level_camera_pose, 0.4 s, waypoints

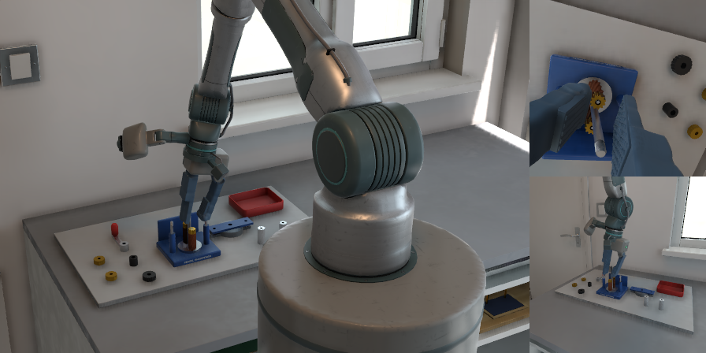R -150 860 1622, -19 98 -9, -89 -21 -40, 24. Base. Camera 977, 1 43 90, 100 -1 0
R463715655481598491411479460024 B500500500

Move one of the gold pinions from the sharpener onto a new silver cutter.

R463724656481598491411479460024
